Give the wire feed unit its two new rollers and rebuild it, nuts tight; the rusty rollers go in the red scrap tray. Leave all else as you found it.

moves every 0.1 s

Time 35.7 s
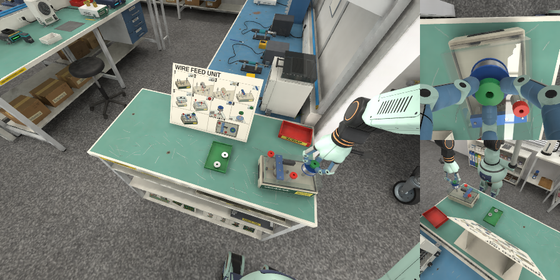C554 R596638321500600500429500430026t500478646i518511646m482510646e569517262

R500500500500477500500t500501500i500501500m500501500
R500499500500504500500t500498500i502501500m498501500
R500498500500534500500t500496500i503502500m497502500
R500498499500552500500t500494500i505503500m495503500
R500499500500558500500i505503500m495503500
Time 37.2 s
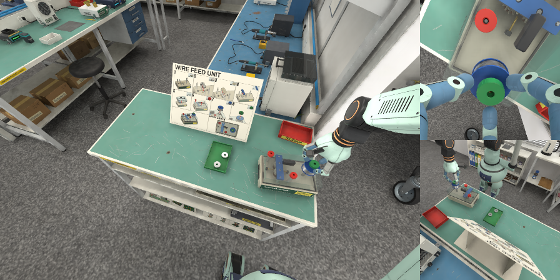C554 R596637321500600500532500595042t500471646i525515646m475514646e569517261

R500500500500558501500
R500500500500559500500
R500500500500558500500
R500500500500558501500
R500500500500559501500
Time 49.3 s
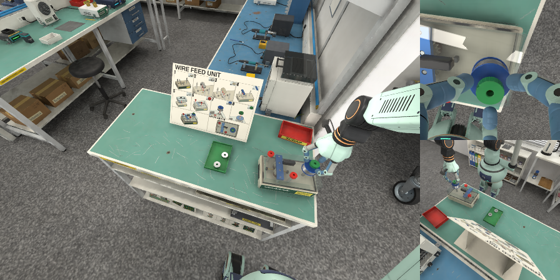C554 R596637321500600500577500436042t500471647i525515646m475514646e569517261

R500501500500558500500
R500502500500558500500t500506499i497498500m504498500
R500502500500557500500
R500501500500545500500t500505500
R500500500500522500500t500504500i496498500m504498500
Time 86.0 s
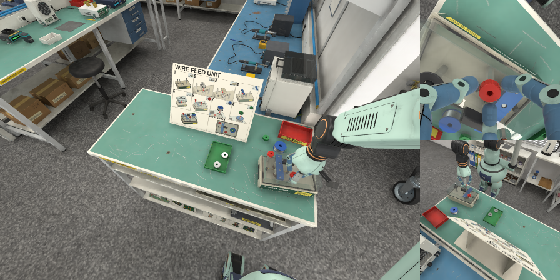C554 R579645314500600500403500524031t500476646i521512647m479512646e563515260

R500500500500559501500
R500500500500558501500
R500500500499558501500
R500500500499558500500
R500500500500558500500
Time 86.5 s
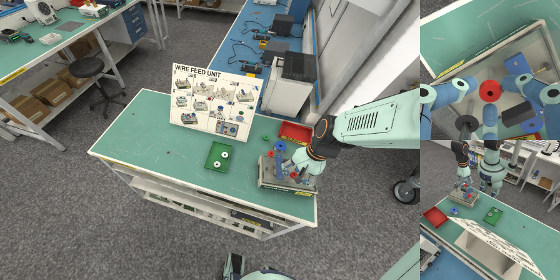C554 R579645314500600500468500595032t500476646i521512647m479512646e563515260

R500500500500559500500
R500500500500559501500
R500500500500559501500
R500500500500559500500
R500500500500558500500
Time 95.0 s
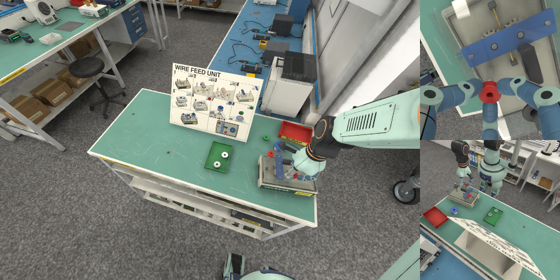C554 R579645314500600500585500553019t500482646i515509646m485509646e563516261

R500500500500442500500
R500499499500442500500
R500499499500442500500
R500500500500443500500
R500499500500442500500
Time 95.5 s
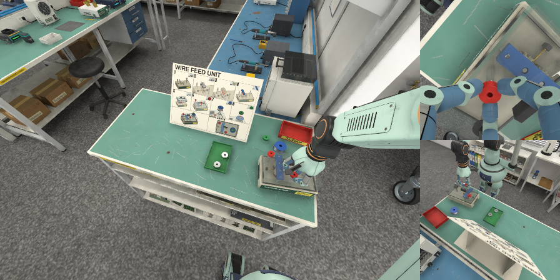C554 R579645314500600500491500600019t500483646i515509646m485509646e563516261

R500499499501442500500
R500500499501442500500
R500500500500442499500
R500500500500442499500
R500500500500442500500
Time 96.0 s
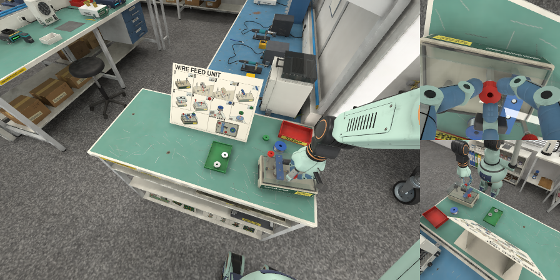C554 R579645314500600500407500537019t500482646i515508646m485509646e563516260

R500499500500442500500
R500500500500441499500
R500500500500443499500
R500500500500442500500
R500500500500446500500
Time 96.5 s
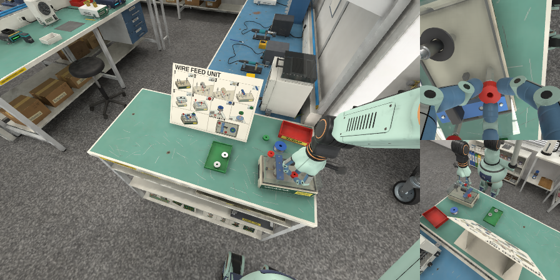C554 R579645314500600500424500435019t500482646i515508646m485509646e563516261

R500500500501466500500
R500500500501488500500
R500500500500498500500
hold
R500499500
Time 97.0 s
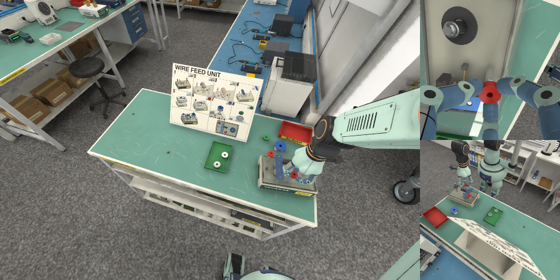C554 R579645314500600500448500415019t500482646i515508646m485509646e563516260

hold
R500498500
R500496500
R500495500
R500494500
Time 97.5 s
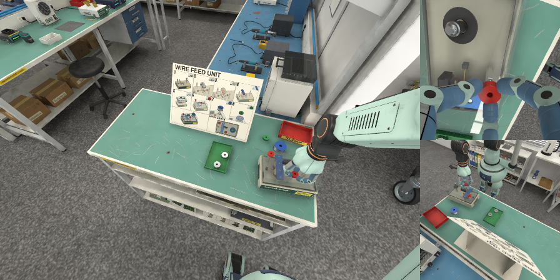C554 R579644314500600500447500415019t500482646i515508646m485509646e563515259

R500494500
R500494500
R500495500
R500496500i484492491m514490491
R500497500
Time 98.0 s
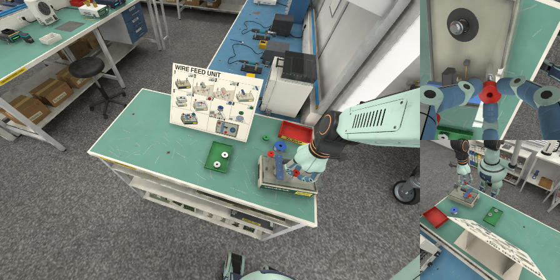C554 R579641314500600500447500415019t500482646i515508646m485509646e562514257

hold
hold
hold
R497496504500508500500
R492492509500519500500
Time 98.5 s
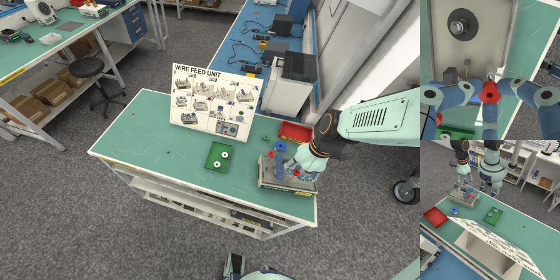C554 R578640315500600500443500418019t500482646i515509646m485509646e562514257

R486490515500532500500
R480490522500544501500
R475492528499550501500
R472495532499552501500
R470500534500552500500
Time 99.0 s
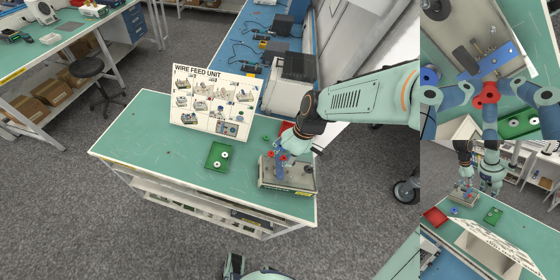C554 R567635328500600500401500484019t500482646i515509646m485508646e559516262

R470503534500553500500
R470508533500553501500
R471513532501552501500
R473519530500552500500
R476525528500553501500t500512494i485491491m515492492
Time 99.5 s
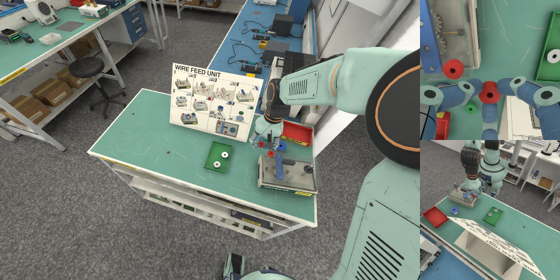C554 R551641346501600499434501575019t500482646i515509646m485508646e553525277

R479532524501553501500
R482537520501554500500
R488540515501552500500
R492542510501548501500
R496539506501539501500
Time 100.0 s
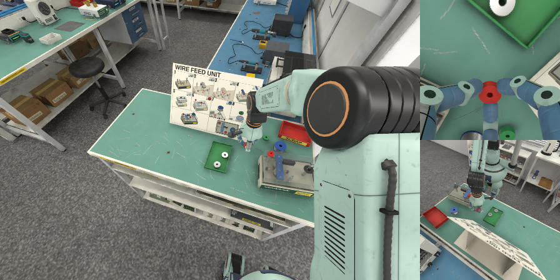C554 R543659356500600500517500599019t500483646i515508646m485509646e549540292

R498531502500526500500
R500521500500513500500
R500513500
R501507500
R500504500t500509496i488493494m510493495
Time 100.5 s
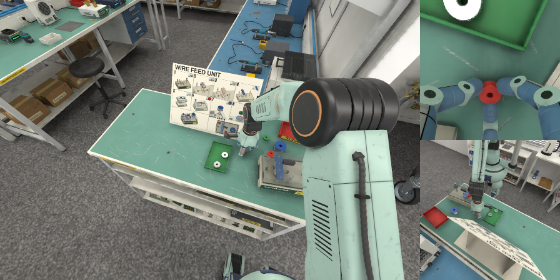C554 R542672357500600499548500588019t500483646i515508646m485509646e548547296

R500502500t500503498i496498498m504497498
Rt500499500i501501500m499501500
Rt500497500i503502500m498502500
Rt500496500i504502500m496502500
Rt500496500
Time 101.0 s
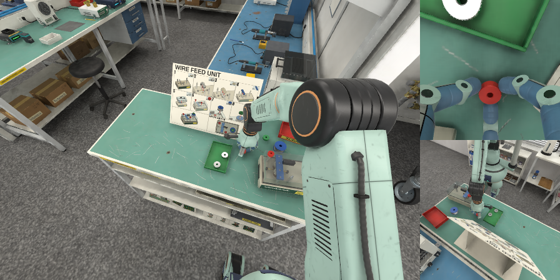C554 R542672357500600500548500588025t500479646i518510646m483511646e548547297

Rm497501500
Ri502501500m498501500
Rt500499500i501501500m498501500
Ri501501500
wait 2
R500491500
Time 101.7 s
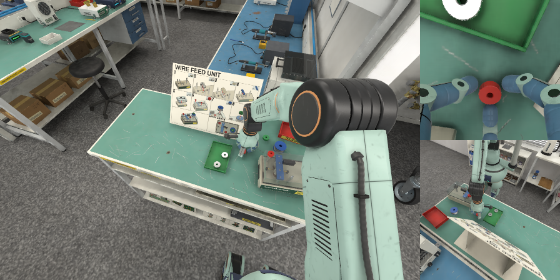C554 R542672357500600500548500588032t500476646i521512646m479512646e548547297

R500481500500502500500
R501474499500509500500
R503470497500519500500
R506467494500534500500
R509464491500547500500
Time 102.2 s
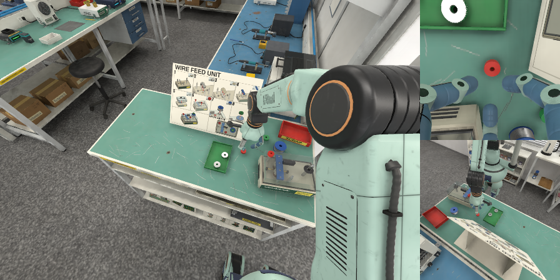C554 R544656355500600500578500562032t500476646i521512646m479512646e549538290

R513464488499554500500
R516467485499555501500
R520470483499556500500
R522473481499556500500
R523478479499556500500
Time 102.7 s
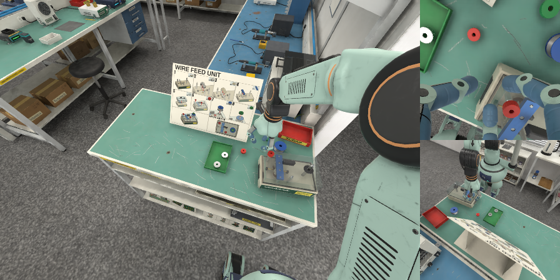C554 R554639346500600500593500464032t500476646i521512646m479512646e554525277

R523483479499556500500
R521490481499556500500
R516498485499551500500
R510503492499538500500
R505505496500525500500
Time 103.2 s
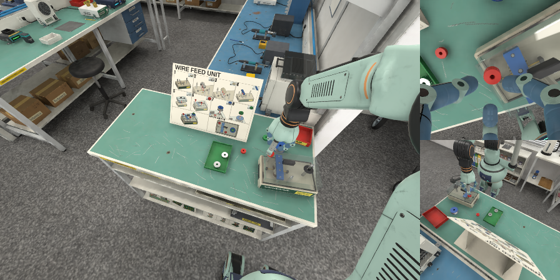C554 R562637338499600500530500405032t500476646i521512646m479512646e558520269

R502505498500512499500
R501503499
hold
hold
hold
R500503501
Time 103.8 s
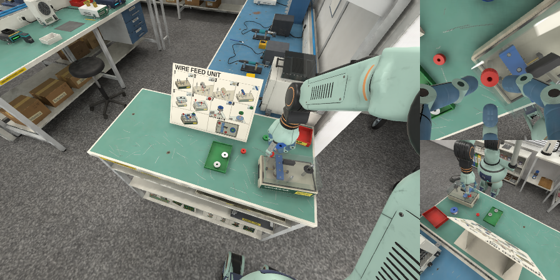C554 R563638337500600500524500403032t500476646i521512646m479512646e558520270

R500507501
R500510500
R500512500
R500513500
R500513500
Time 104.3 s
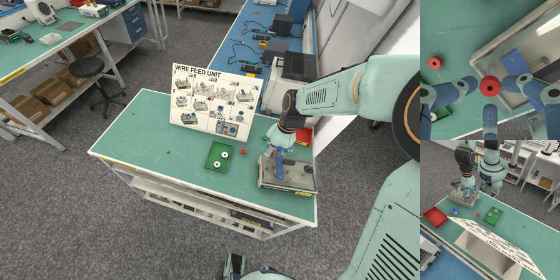C554 R563644337500600500524500403032t500476646i521512646m479512646e558522273

R500510500
R500507500
hold
R500501500
Rt500504500i496498500m503498500
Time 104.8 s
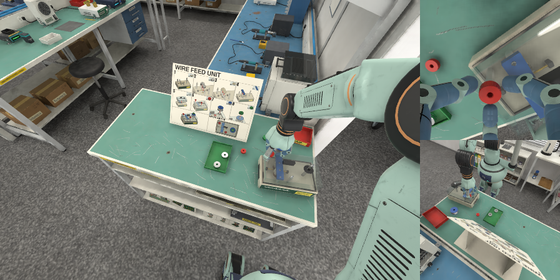C554 R563646338500600500524500403032t500476646i521512646m479512646e558524274

hold
Ri496498500
Rt500504500i496498500m503498500
Ri496498500m503498500
Rt500504500i498499500m503498500
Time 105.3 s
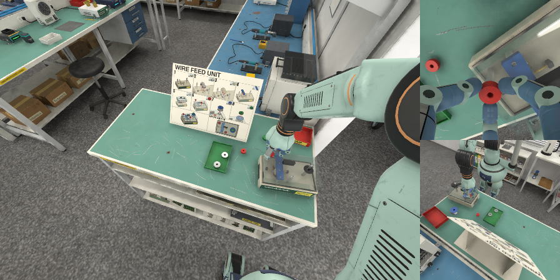C554 R563646338500600500524500403022t500481647i516510647m483510646e558524274

Rt500499500i500500499m504498500
Rt500503498i494497497m504498498
Rt500511495i485491492m513492493
Rt500515493i481489490m516491490
Rm515491491
Rt500513494
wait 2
R500500500500476500500
R500500500500452500500
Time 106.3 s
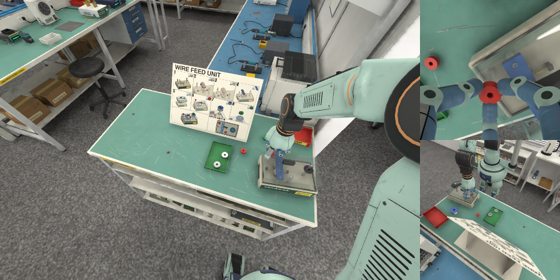C554 R563646338500600500538500407019t500483646i515509646m485508646e558524274

R500500500500443500500t500514494i483489490m516491491
R500500500500443500500t500515492i481487488m519490488
R500500500500441500500t500517491i479486486m521489487
R500500500500441500500t500518490i478485485m522489486
R500499500500442500500t500518491
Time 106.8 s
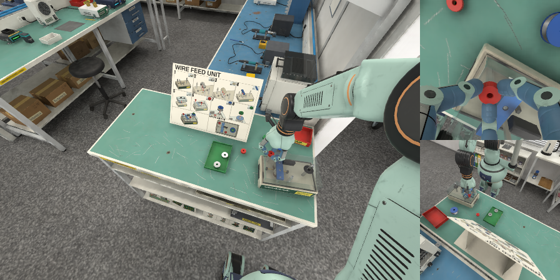C554 R563646338500600500600500492018t500483646i514509646m485508646e558524275

R500499500501443500500
R500500500501443500500
R500500500500442500500
R500499500500442500500
R500500500500442500500
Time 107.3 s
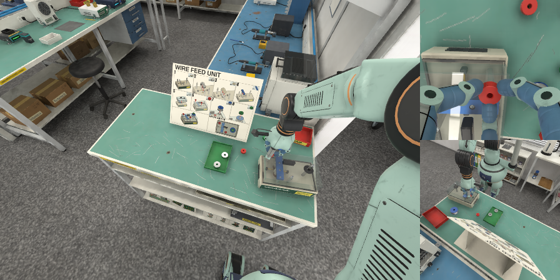C554 R563646338500600500553500585018t500483646i514509646m485508646e558524274

R500500500500442499500i479484486m523489486
R500499500500442499500
R500499500500442500500
R500500500500441500500
R500500500501443500500
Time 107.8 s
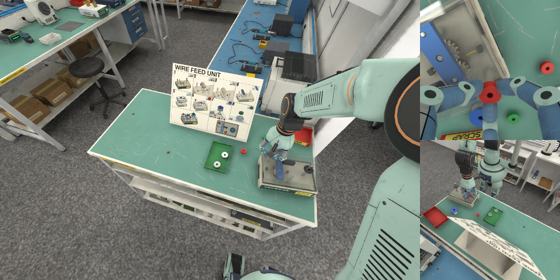C554 R563646338500600500449500586018t500483646i515509646m485509646e558524275

R500500500501442500500
R500500500500441500500
R500500500500442499500
R500500500500443499500
R500499500500442500500
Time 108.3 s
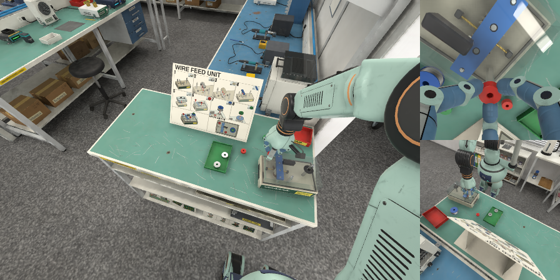C554 R563646338500600500400500493018t500483646i515509646m485509646e558524275

R500500500500443500500
R500500500501442500500
R500499500501445500500
R500500500500450500500t500514493i483488489m517491490
R500500500500467500500t500505498i494496497m506497497
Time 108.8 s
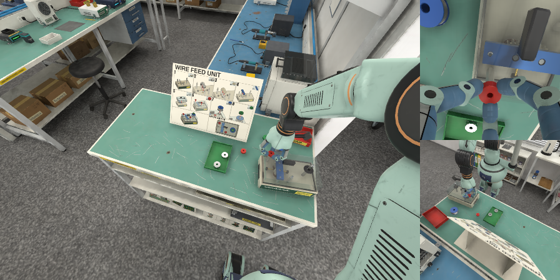C554 R563646338500600500456500410018t500483646i515509646m485509646e558524275

R500499500500489500500t500499500i501500500m499500500
R500498500500520500500t500497500i503501500m497502500
R500497500500546500500t500495500i504502500m496502500
R500498500500558500500
R500500500500558500500t500498500i503502500m498501500
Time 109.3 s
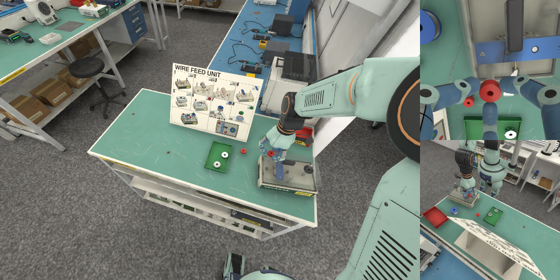C554 R563645338500600500421500439028t500478646i519511646m481511646e558523274

R500500500500559500500t500499500m499501500
R500500500500559501500t500499500m499501500
R500500500500559501500t500498500i501501500
R500500500499558500500m499501501
R500500500499559500500
